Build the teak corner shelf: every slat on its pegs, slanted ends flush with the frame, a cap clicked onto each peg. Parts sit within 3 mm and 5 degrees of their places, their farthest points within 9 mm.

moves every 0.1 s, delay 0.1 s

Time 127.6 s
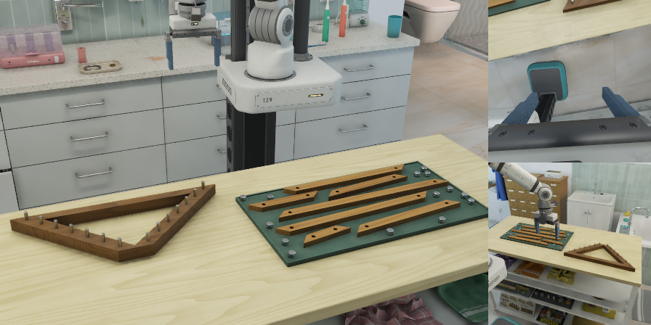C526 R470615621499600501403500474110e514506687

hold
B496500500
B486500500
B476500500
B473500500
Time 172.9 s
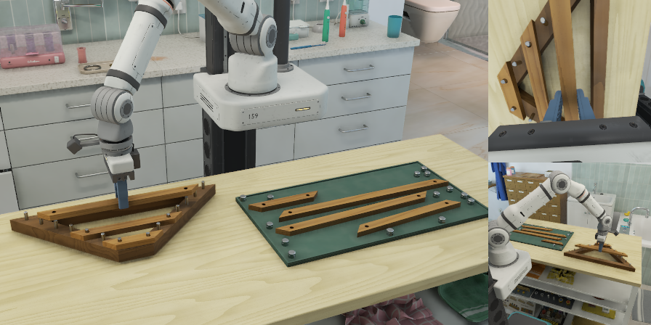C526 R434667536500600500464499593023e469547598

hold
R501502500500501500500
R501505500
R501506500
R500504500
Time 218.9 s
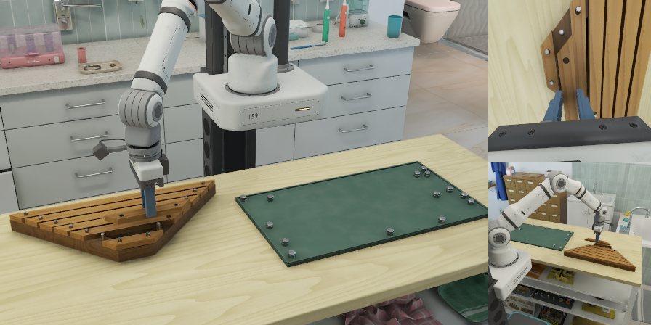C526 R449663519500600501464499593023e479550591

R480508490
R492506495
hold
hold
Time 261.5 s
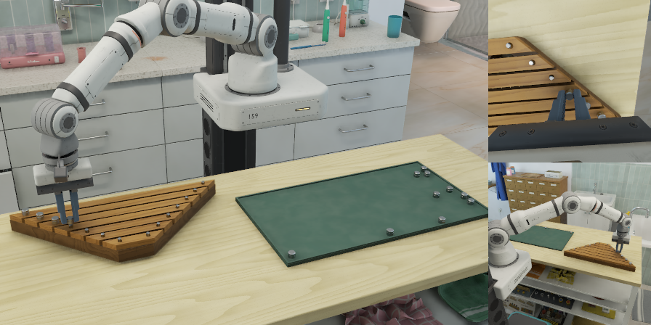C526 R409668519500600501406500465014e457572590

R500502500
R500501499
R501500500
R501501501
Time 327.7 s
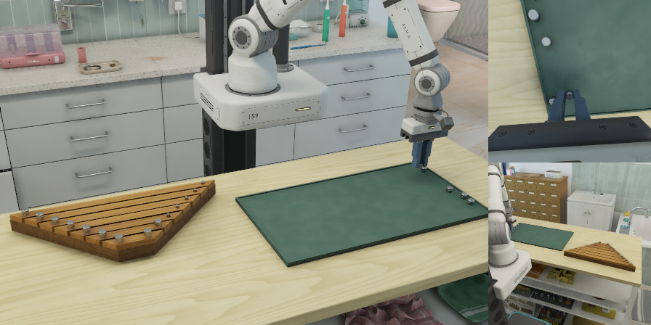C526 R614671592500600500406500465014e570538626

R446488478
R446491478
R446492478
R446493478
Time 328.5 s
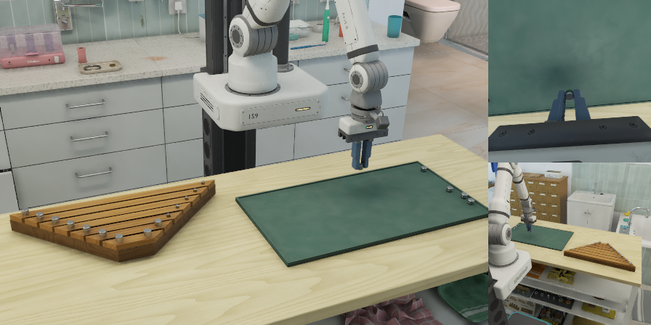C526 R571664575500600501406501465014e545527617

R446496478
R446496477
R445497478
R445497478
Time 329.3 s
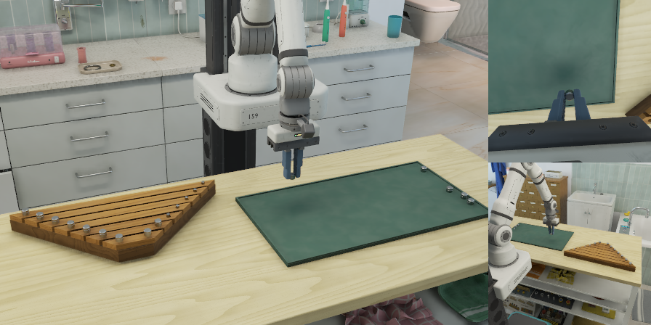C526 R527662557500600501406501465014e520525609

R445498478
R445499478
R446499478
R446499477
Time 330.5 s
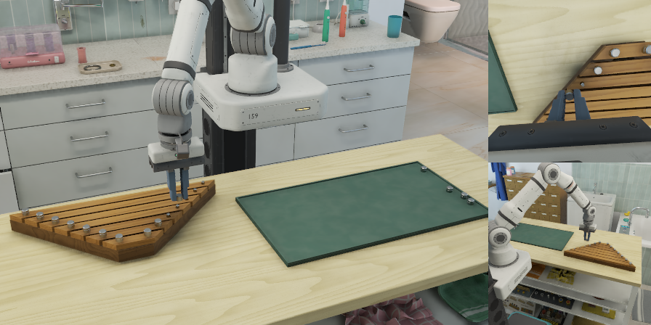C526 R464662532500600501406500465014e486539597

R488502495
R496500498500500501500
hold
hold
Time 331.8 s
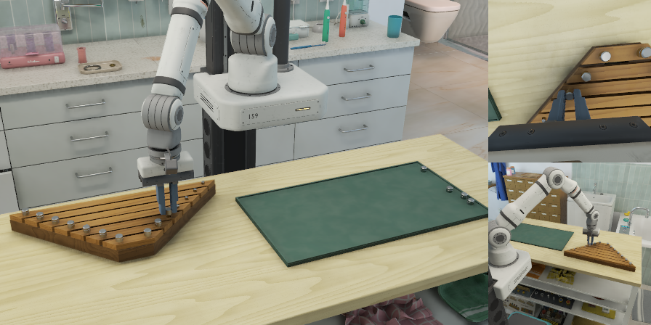C526 R460669530499600501406500465014e483545593

hold
R500500501
R500500501
R499501501
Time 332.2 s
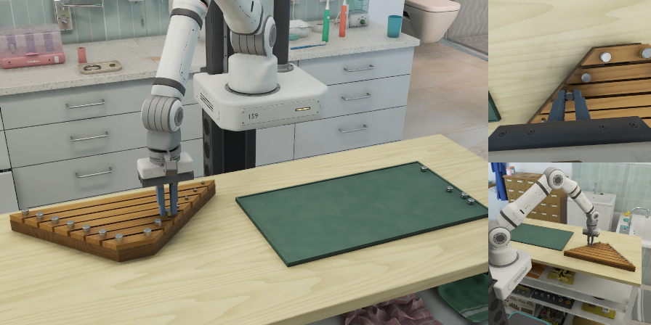C526 R460669530499600501406500465014e483546593

R500502500
R500503500
hold
R500501500
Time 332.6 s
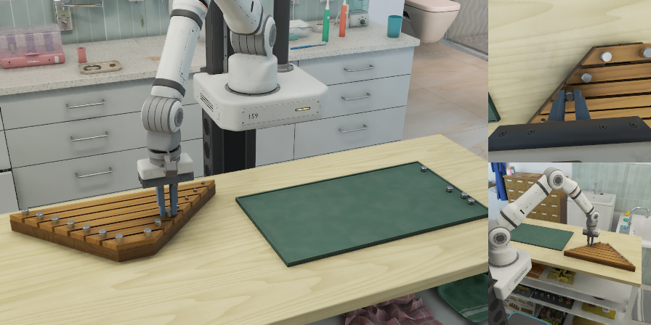C526 R460670530499600501406500465014e482546593

hold
hold
R500500500500500500512
hold
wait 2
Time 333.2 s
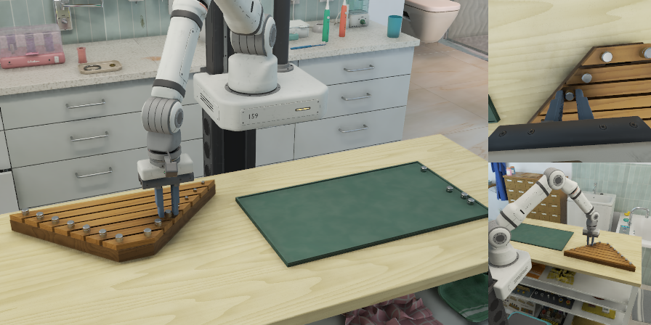C526 R460670530499600501406500465025e482546593

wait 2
R502496501
R506488502
R517481505
R531480508
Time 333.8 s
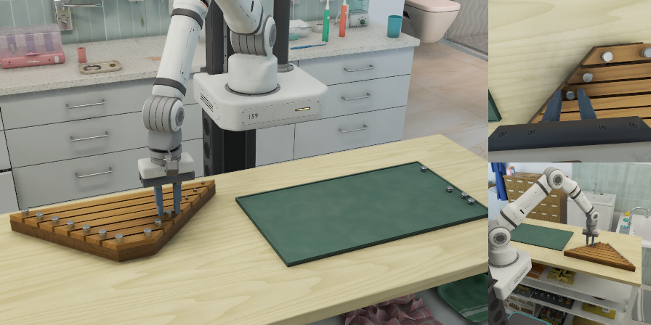C526 R461669530499600501406500465026e483545594

R545483512
R553486514
R556489516
R557491517
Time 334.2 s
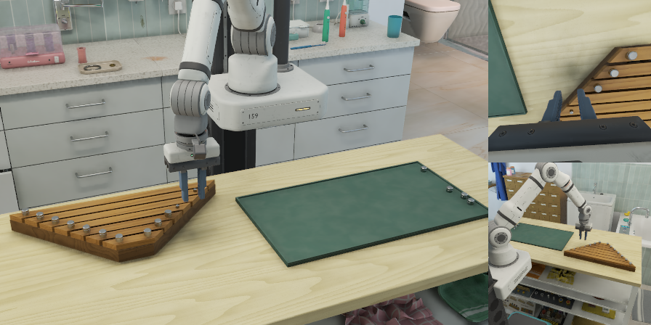C526 R477662534499600501406499465026e492536598

R558493516
R558494515
R558495516
R557496516
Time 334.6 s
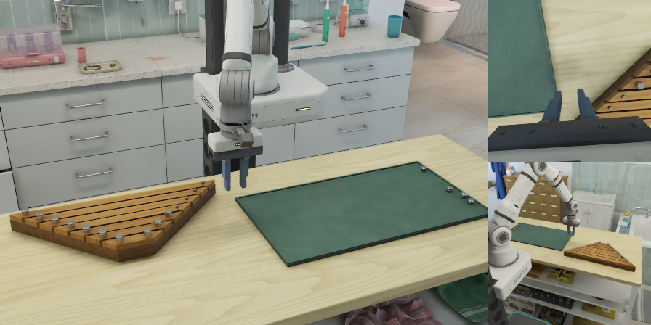C526 R500658540499600501406499465026e505530603

R557497516
R558498516
R558499516500500499500
R558499515
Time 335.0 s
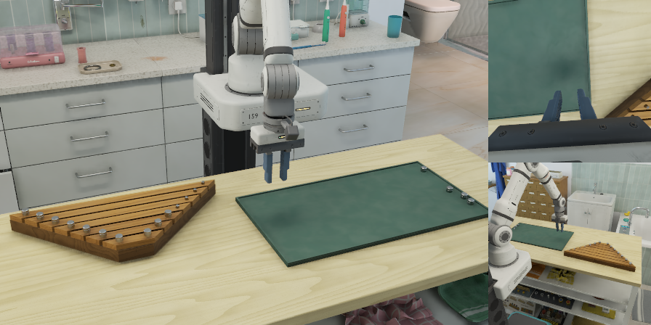C526 R523657547499600501406499465026e516527606

R558499516
R558500516
R558500516
R558501516
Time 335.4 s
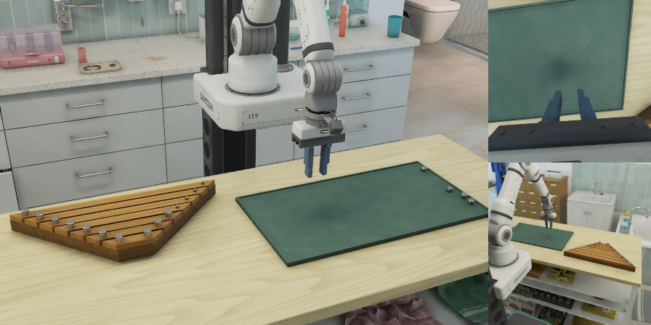C526 R546657553499600500406499465026e528526610

R558502515
R558503515
R557503515
R557504516
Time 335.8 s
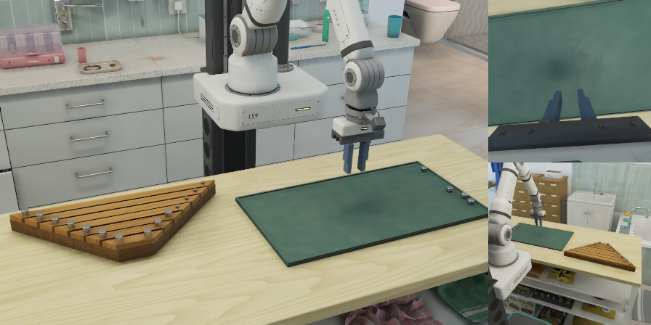C526 R569658559499600500406499465026e540528613

R557504516
R558505516
R558507516
R557508516
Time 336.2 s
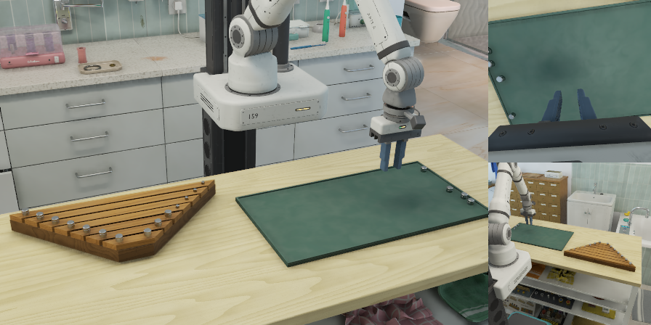C526 R592660565499600500406499465026e553533615

R557510515
R556512515
R553515514
R548518513
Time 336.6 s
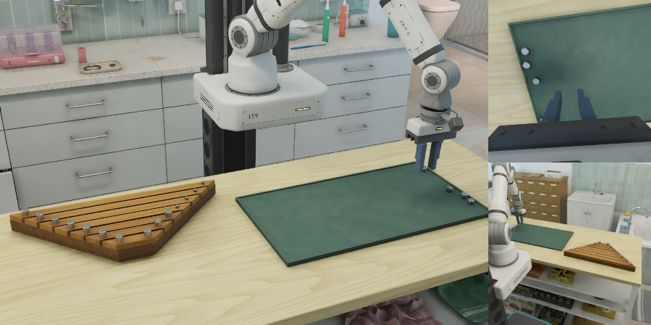C526 R615664571499600500406499465026e566540617

R536519510
R522519506
R511514503
hold
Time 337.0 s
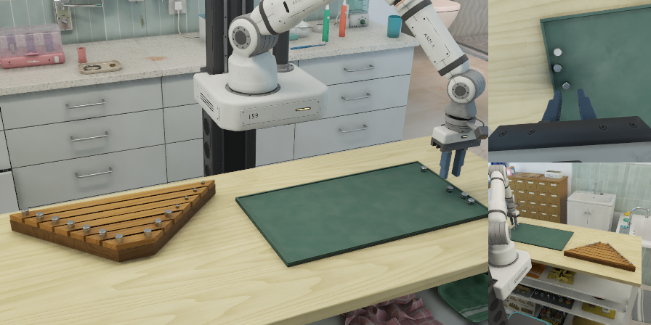C526 R630671575499600500406499465026e576550618

hold
R499499500499500500500
hold
hold
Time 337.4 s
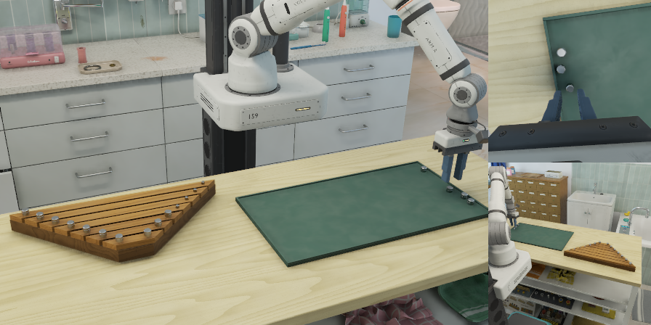C526 R631673575499600500406499465026e577551618

R500506500
R500512500
R500516500
R500515500
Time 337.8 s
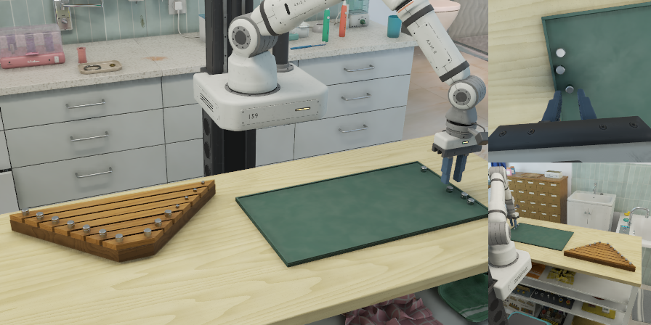C526 R631675575499600499406499465026e577553617

R499511500
R499507500
R500503500
R500501500
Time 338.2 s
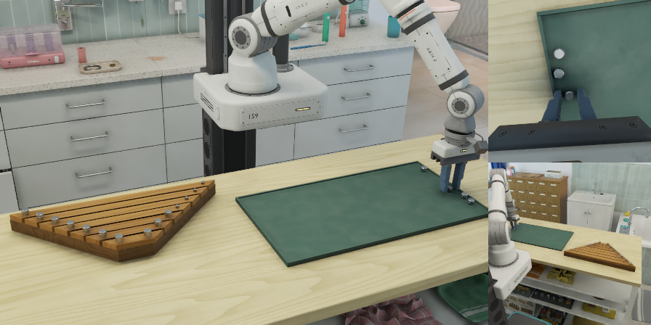C526 R631680575499600499406499465026e579555616

hold
hold
R500500500500500500474
hold
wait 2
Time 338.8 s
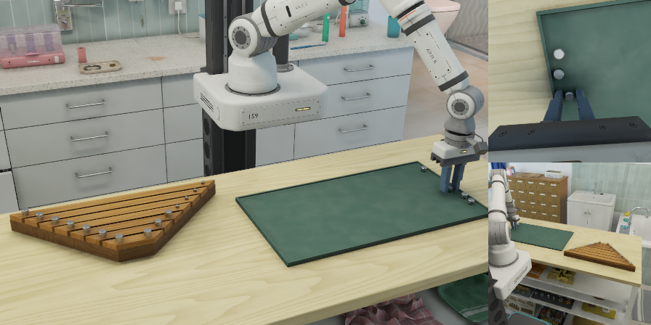C526 R631680575499600499406499465018e579556616

hold
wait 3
R498490500
R493481499
R479475495
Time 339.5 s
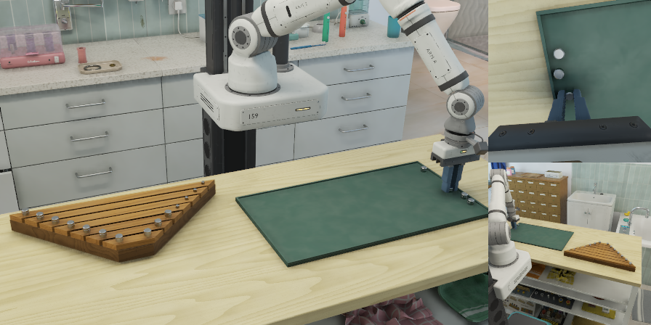C526 R631679575499600499406499465014e578555616

R463477492
R450480489
R444484488
R441488488
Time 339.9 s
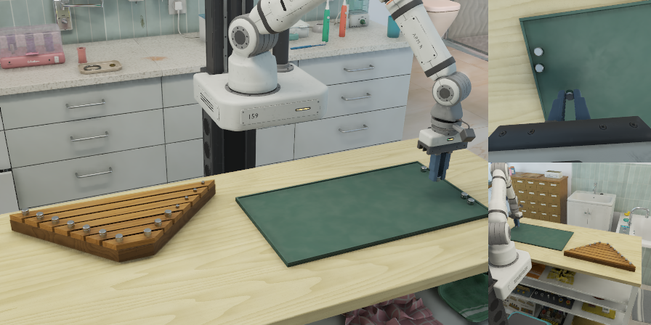C526 R619670572500600499406499465014e570545616

R441490487
R441491487
R440492487
R440494487
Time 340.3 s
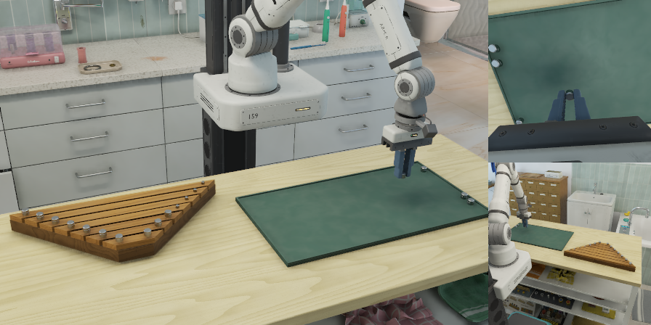C526 R595666567500600499406500465014e556536614

R440495487
R440495487
R440495487
R440496487
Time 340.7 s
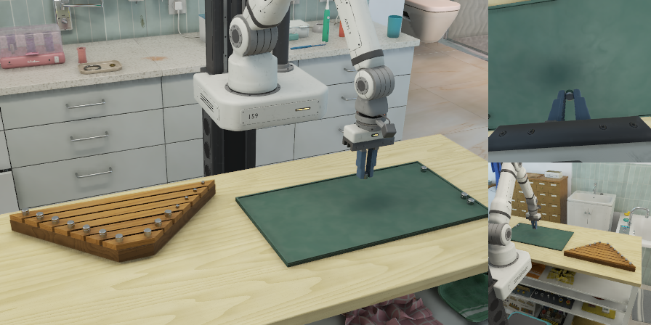C526 R571664562500600500406500465014e543530612

R441497486
R440497487
R440497487
R440497487
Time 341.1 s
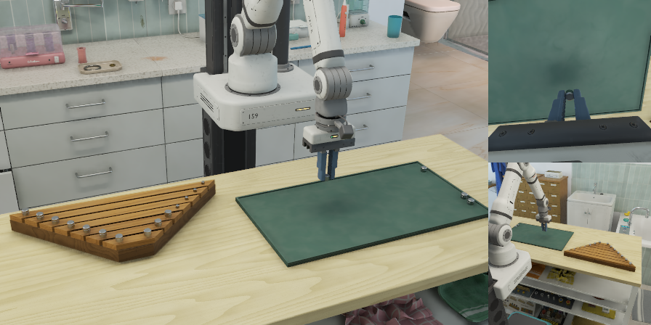C526 R547662557500600500406500465014e530527609

R440498486
R440498486
R440499487
R440499487
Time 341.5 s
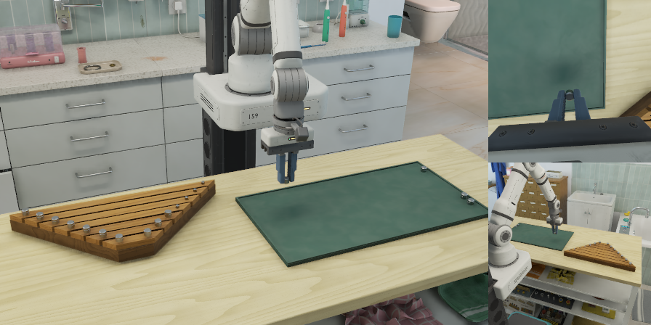C526 R523661552500600500406500465014e517527607

R440499487
R440499486
R441500487
R441501487
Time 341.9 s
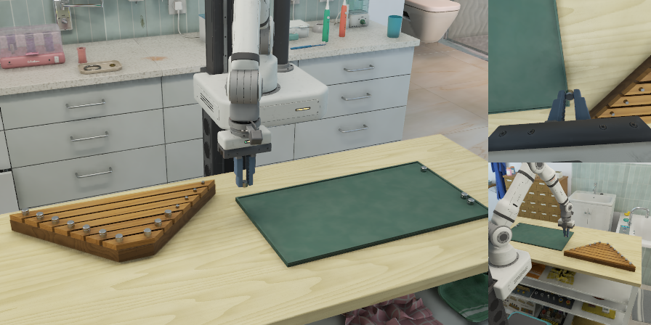C526 R499661547500600500406500465014e504529604

R441501487
R444501488
R451501489
R463502492
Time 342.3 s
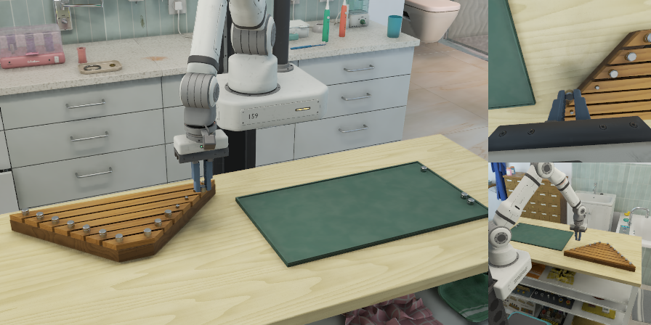C526 R476662542500600500406500465014e491533602

R475503494
R487502497
R495501499
hold
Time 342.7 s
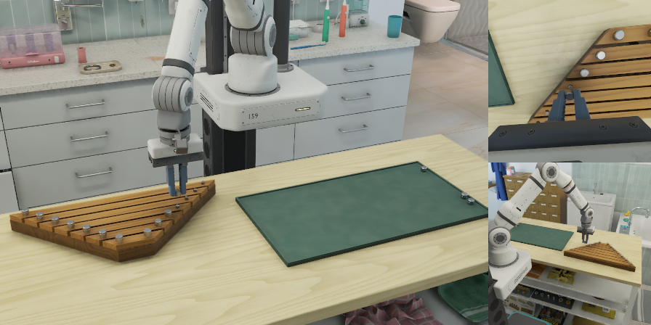C526 R464663539500600500406500465014e485536600

hold
R501507500
R501513500
R501515500
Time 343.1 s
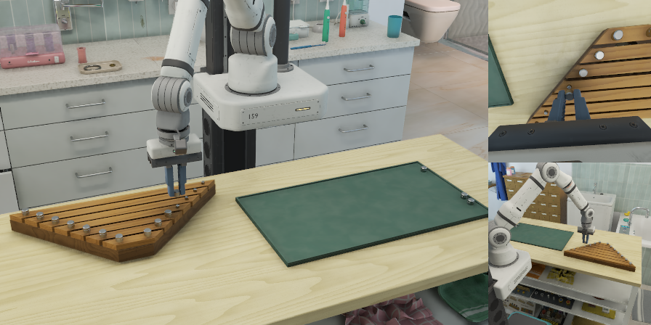C526 R464663539499600500406499465014e485536600

R500512500
R500508500
R500505500
R500503499
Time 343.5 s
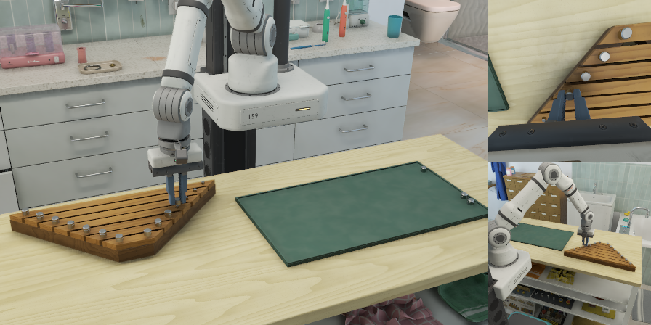C526 R464668539499600500406499465014e485539598

hold
R500501500
R501501501
R500501501
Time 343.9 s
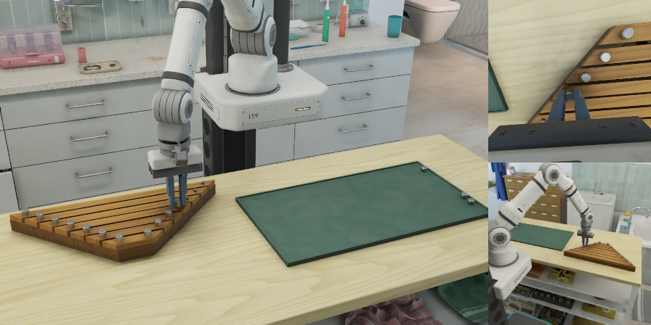C526 R464669539499600500406499465014e484540597

R499502500
R500503500
R500503500
R501502500
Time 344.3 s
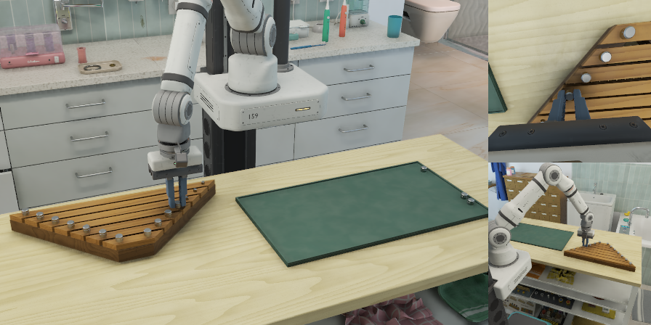C526 R464670539499600500406499465014e484540597

hold
hold
R500500500500500500512
hold
hold
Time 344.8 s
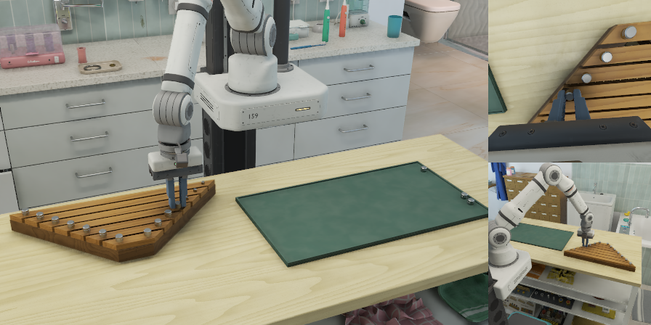C526 R464670539499600500406499465015e484540597

hold
R500500500
hold
R502496501
R505488502
R515481506
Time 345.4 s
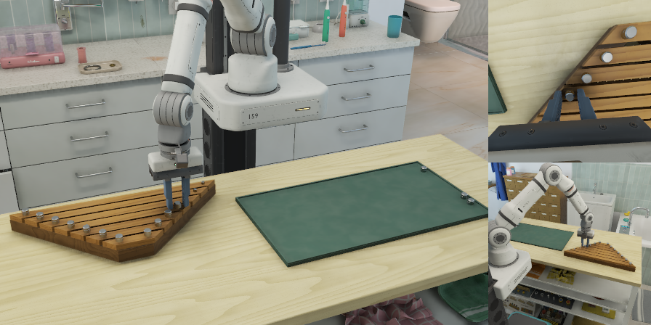C526 R465670539499600500406499465026e484540597

R528480512
R541482517
R549486520
R552489522
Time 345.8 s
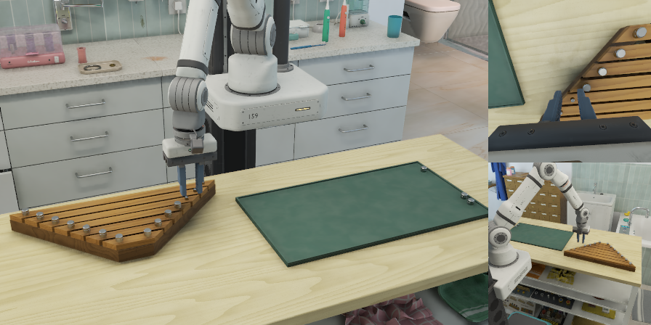C526 R475663543499600500406499465026e491533602

R553491522
R553493522
R553494522
R553496522
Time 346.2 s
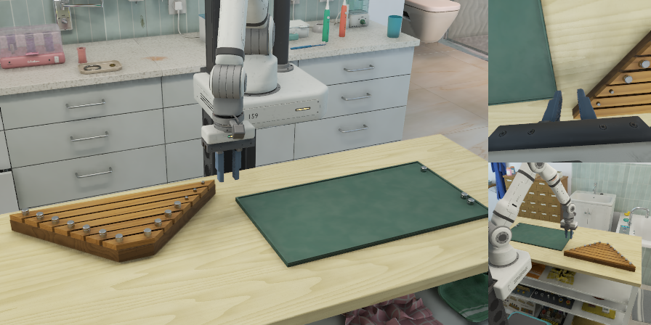C526 R496659552499600500406499465026e502526608

R554496522
R554497522
R554497522
R553498522
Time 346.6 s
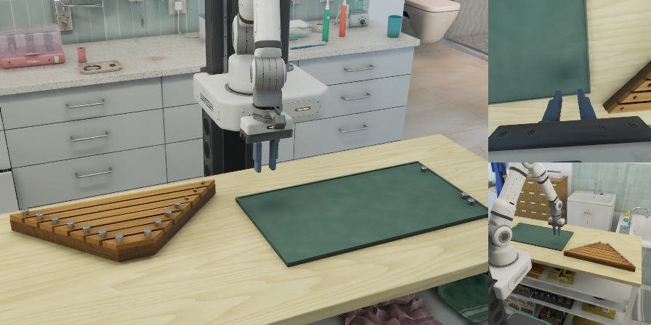C526 R517657560499600500406499465026e514522614

R553499522
R554500522
R554500522
R554500522
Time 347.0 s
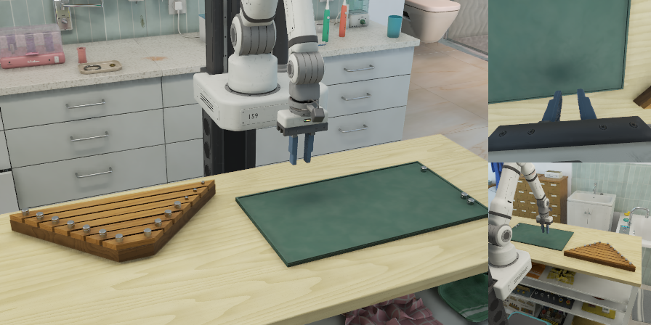C526 R538657569499600499406498465026e525520618

R553501522
R554502521
R554503521
R554503521
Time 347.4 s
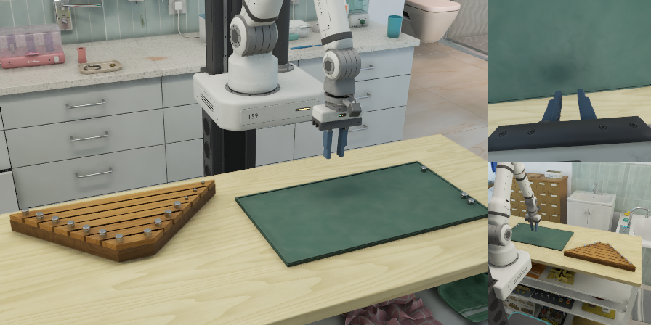C526 R560657578499600499406498465026e536520622

R554504522
R554505522
R554506522
R553507521
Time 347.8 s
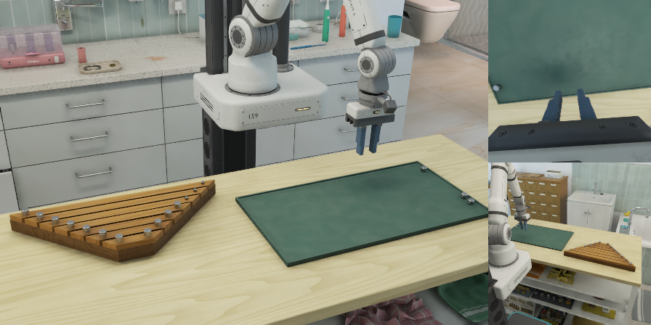C526 R582659586499600499406498465026e548523626

R553507521
R553509521
R552512522
R549515520
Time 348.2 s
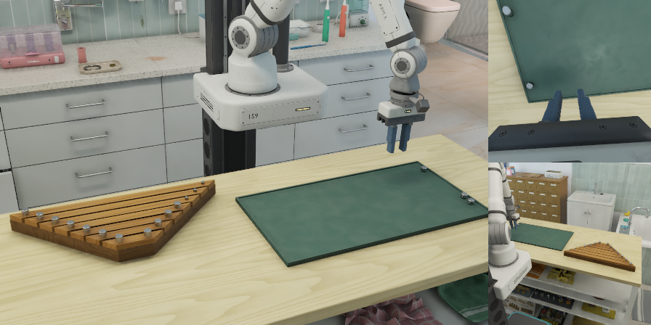C526 R603662595499600499406498465026e560528630

R544518518
R533519513
R520519508
R509514504
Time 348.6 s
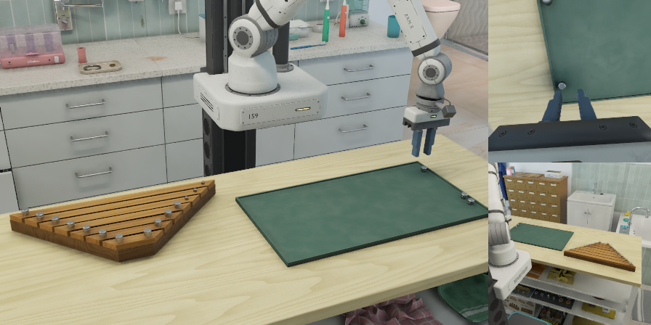C526 R620669602499600499406498465026e572536632

R503507501
hold
hold
hold
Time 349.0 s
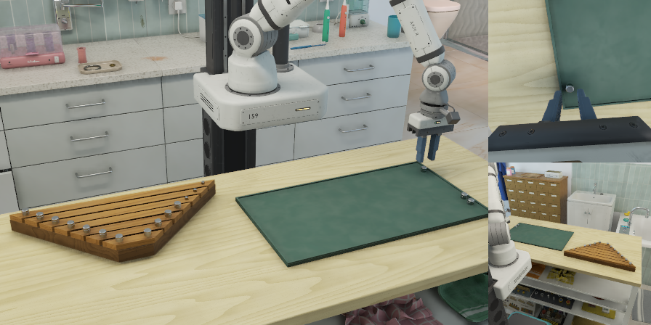C526 R623673603499600499406499465026e575539631

hold
R500506500
R500512500
R500516500
R500514500
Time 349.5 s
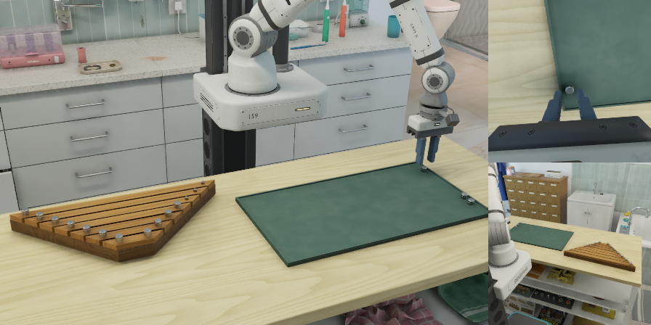C526 R623675603499600499406499465026e576540631

R500511500
R500507500
R500503500
hold
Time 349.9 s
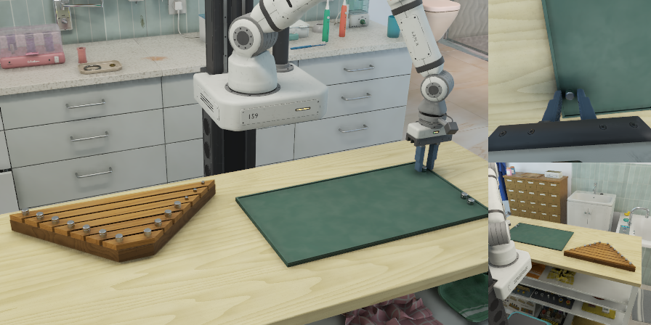C526 R623680603499600499406499465026e578543630

hold
R500500500500500500474
hold
hold
hold
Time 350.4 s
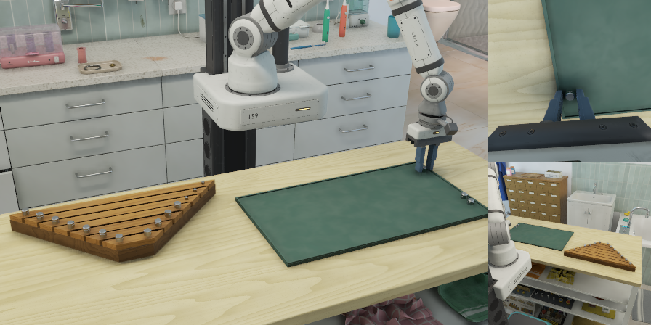C526 R623680603499600499406499465019e578544630

hold
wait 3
R498491500
R494482499
R481475494
